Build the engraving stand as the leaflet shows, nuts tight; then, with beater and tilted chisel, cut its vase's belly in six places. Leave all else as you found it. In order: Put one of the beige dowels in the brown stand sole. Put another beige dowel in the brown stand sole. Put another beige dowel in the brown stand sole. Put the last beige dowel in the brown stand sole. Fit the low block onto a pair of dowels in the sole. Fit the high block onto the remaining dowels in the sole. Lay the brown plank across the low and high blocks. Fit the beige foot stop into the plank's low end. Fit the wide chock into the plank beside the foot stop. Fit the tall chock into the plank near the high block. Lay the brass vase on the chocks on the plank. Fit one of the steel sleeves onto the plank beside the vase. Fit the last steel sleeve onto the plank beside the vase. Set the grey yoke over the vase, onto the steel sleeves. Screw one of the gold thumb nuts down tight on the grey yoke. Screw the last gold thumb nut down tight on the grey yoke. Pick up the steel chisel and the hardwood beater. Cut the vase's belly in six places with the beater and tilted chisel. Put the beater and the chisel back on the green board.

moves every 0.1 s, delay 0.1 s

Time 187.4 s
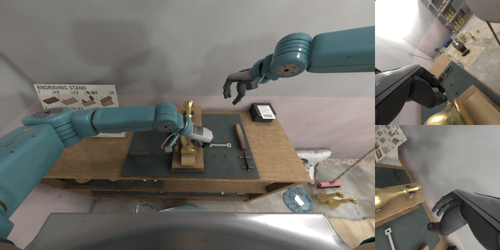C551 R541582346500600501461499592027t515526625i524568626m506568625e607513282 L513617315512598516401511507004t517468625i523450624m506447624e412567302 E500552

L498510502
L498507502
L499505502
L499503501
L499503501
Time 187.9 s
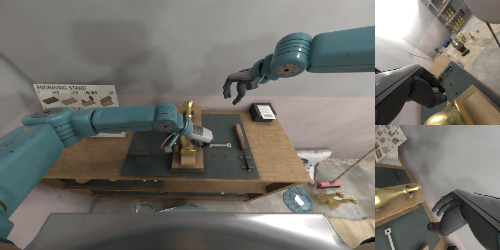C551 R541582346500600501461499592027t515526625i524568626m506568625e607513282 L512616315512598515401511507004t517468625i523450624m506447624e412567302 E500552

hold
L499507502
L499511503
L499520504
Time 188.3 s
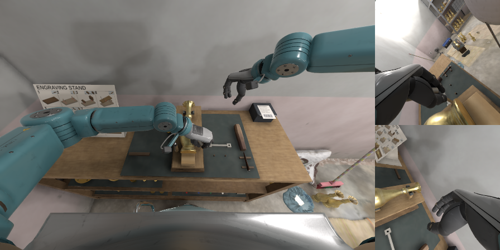C551 R541582346500600501461499592027t515526625i524568626m506568625e607513282 L513616315513598515401512507004t517468625i523450624m506447624e412567302 E500552

L499531506
L498541507
L501501503499500500500
hold
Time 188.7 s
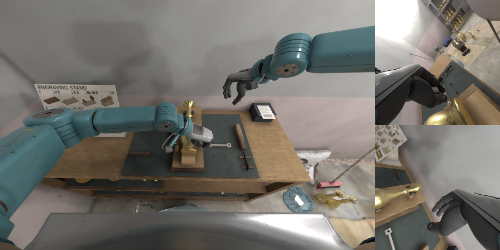C551 R541582347500600501461499592027t515526625i524568626m506568625e607513283 L513617316511598516401510507004t518467625i523450624m506447624e413567303 E500552

Lt498490497
L501503501
Lt499490497
Lt500493498
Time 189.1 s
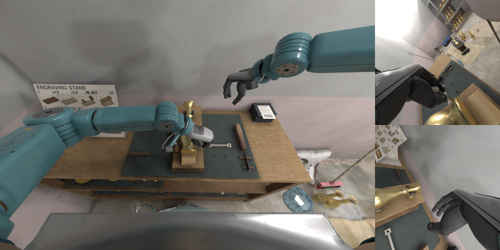C551 R541582346500600501461499592027t515526625i524568626m506568625e607513282 L513616316511598517401510507004t517467625i523449625m506447624e413567302 E500552

Lt500498500i500501500
Lt500501500i500499500m500499500
Li500498500m500498500
Lt500501499i500497500m500497500
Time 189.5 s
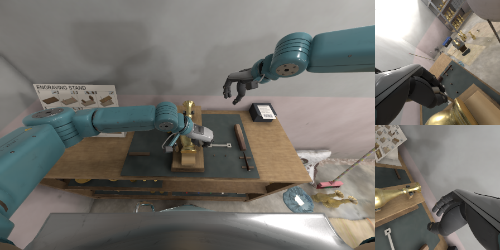C551 R541582346500600501461499592027t515526625i524568626m506568625e607513282 L513616316512598517401511507007t517470625i523449625m506447624e413567302 E500552

Lt500501499i500496500m500497500
Lt499504499i500490500m500492500
Lt498510499i501484500m500486501
Lt498511500i501485501m500487502
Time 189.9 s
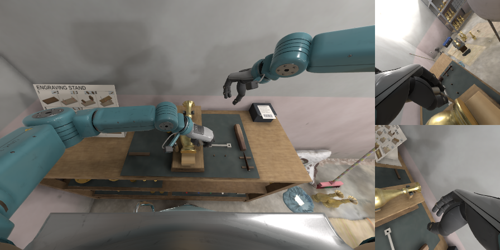C551 R541582346500600501461499592027t515526625i524568626m506568625e607513282 L513616316512598516401511507014t517472624i523444624m506443624e413567302 E500552

Lt498510500
Lt498506500m500496501
Li500498500m500498500
Lt498500500
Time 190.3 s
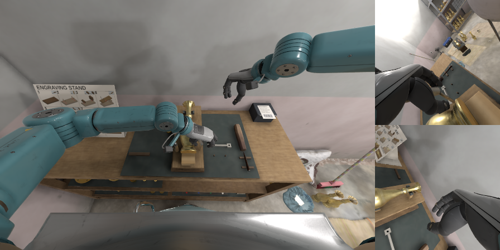C551 R541582346500600501461499592027t515526625i524568626m506568625e607513282 L513616316513598516401512507040t515485624i524430625m506429625e413567302 E500552

hold
Lt499498500
Lt500497500
Lt500496500
L499502501t501496500
L497499500
L496495500
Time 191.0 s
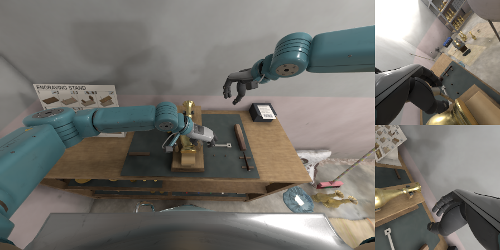C551 R541582346500600501461499592027t515526625i524568626m506568625e607513282 L513616316513598516401511507038t514481624i524429625m506429625e413567302 E500552

L496492500
L496490500499501498500t500499500
L496489500497501497500
L495488501495501496500t501500500
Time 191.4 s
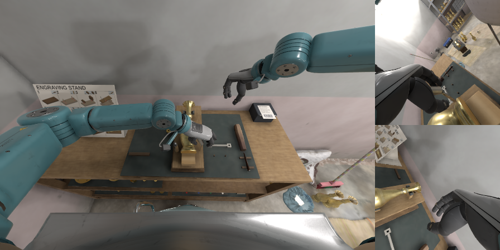C551 R541582346500600501461499592027t515526625i524568626m506568625e607513281 L512613316514598516401512508036t515480624i524429625m506429625e411566301 E500552

L494487502494502494500t500501500
L494487502493502492500
L494488502491502491500t500499500
L494489502490503491500t500498500
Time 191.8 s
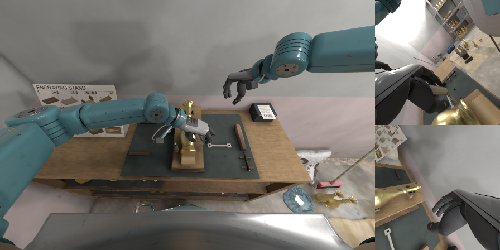C551 R541582346500600501461499592027t515526625i524568626m506568625e607513282 L510607316524597505403523508037t515480624i524429625m506429625e405565300 E500552

L494488502491503491500
L494487502492502491500
L494487502493502493500
L494487502494502495500
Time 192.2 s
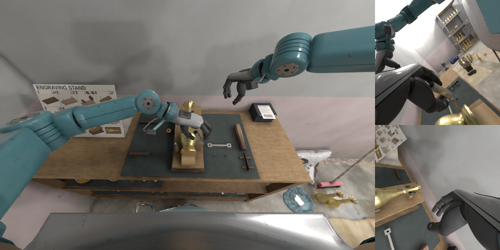C551 R541582346500600501461499592027t515526625i524568626m506568625e607513281 L508602316534594493407535508035t515478624i524429625m506429625e403567297 E500552

L494488502496501496500
L495490502497500497500
L497494500
hold
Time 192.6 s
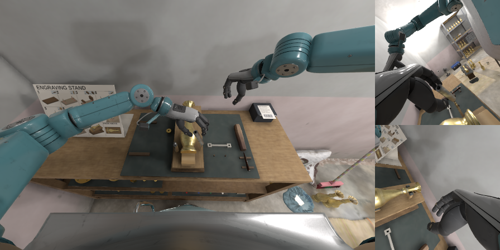C551 R541582346500600501461499592027t515526625i524568626m506568625e607513282 L505597317540590486409542507035t515478624i524429625m506429625e401568296 E500552

hold
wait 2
L500500500501500500500
L501499499502500500500
L500499498503499501500
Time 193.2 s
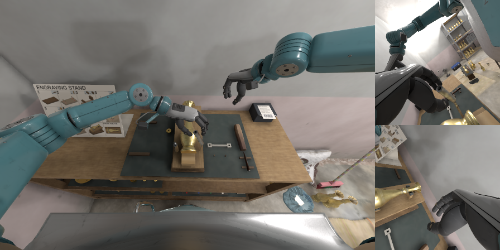C551 R541582346500600501461499592027t515526625i524568626m506568625e607513282 L505596317540590486409542507035t515478624i524429625m506429625e401568296 E500552

L500499497503499502500e496492501
L500499497503499502500
L500498497503498501500
L500499497503499501500
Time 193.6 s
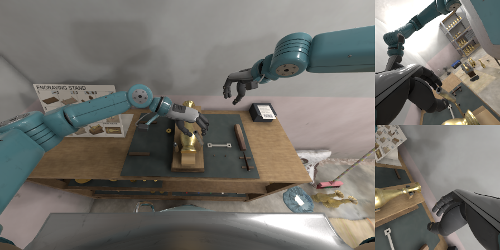C551 R541582346500600501461499592027t515526625i524568626m506568625e607513282 L505596316539592491408539508035t515478624i524429625m506429625e399565296 E500552

L500499499502499501500
L500500499502499501500
L500500499
hold
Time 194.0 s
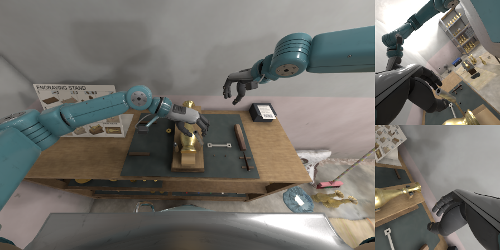C551 R541582346500600501461499592027t515526625i524568626m506568625e607513282 L505596315537593495408538507035t515478624i524429625m506429625e399564296 E500552

hold
Lt500496500i500505500m500505500
hold
Lt500496500i500505500m500505500
Lt500496500i500505500m500505500
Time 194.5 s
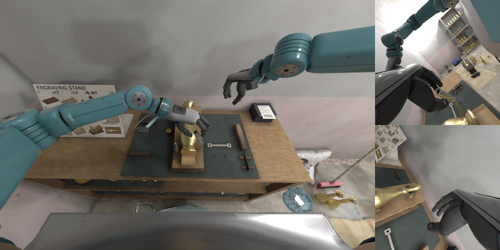C551 R541582346500600501461499592027t515526625i524568626m506568625e607513282 L505596315538593495408538507029t515476624i524432625m506432625e399564296 E500552

Lt500496500i500505500m500505500
Lt500496500i500505500m500505500
Lt500496500i500505500m500505500
Lt500496500i500505500m500505500
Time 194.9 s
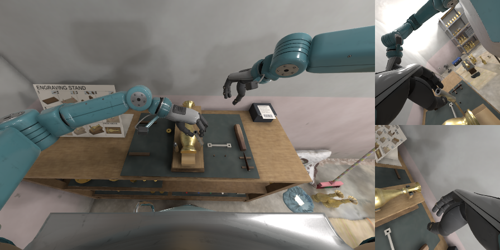C551 R541582346500600501461499592027t515526625i524568626m506568625e607513282 L505596315538593495408538507017t516471624i524439625m506439625e399564296 E500552

Lt500496500i500505500m500505500
Lt499500500i500505500m500505500
Lt500499500i500501500m500501500
Lt500494499i499502499m500501499
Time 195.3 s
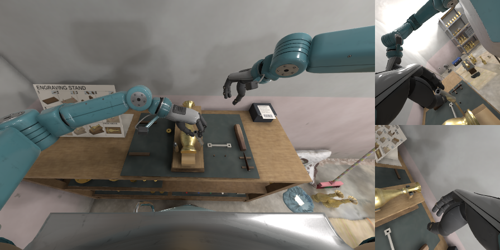C551 R541582346500600501461499592027t515526625i524568626m506568625e607513282 L505596315538593495408538507012t515470625i524443626m506444626e399564296 E500552

Lt501489497i499503498m500502498
Lt501489497i499504498m500504498
Lt501490497i499506498m500505498
hold
